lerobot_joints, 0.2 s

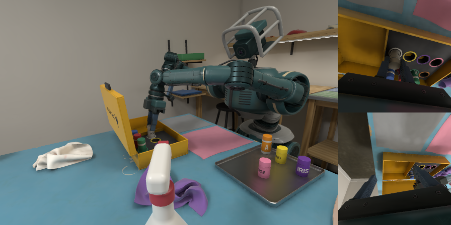R joints 125 56 -98 114 -81 76 -145, 466 -185 167, 46 21 -86, -43 90 0, 100. L joints 110 3 -105 61 -80 80 -120, 587 -6 70, 27 2 -96, -7 100 0, 28. Torso joints 259. Base. Camera 792 668 338, -38 -88 -29, -91 41 -6
{"right_j1.pos": 124.7, "right_j2.pos": 55.6, "right_j3.pos": -97.9, "right_j4.pos": 114.3, "right_j5.pos": -80.7, "right_j6.pos": 76.0, "right_j7.pos": -145.0, "right_grip.pos": 91, "left_j1.pos": 109.7, "left_j2.pos": 2.9, "left_j3.pos": -105.4, "left_j4.pos": 61.1, "left_j5.pos": -79.6, "left_j6.pos": 79.8, "left_j7.pos": -119.7, "left_grip.pos": 25, "t1.pos": 259.5, "forward.pos": 0.0, "left.pos": 0.0, "turn_left.pos": 0.0}

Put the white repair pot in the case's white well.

{"right_j1.pos": 124.7, "right_j2.pos": 55.6, "right_j3.pos": -97.9, "right_j4.pos": 114.3, "right_j5.pos": -80.7, "right_j6.pos": 76.0, "right_j7.pos": -145.0, "right_grip.pos": 91, "left_j1.pos": 109.2, "left_j2.pos": 3.0, "left_j3.pos": -105.6, "left_j4.pos": 61.6, "left_j5.pos": -80.0, "left_j6.pos": 79.2, "left_j7.pos": -119.2, "left_grip.pos": 20, "t1.pos": 259.5, "forward.pos": 0.0, "left.pos": 0.0, "turn_left.pos": 0.0}
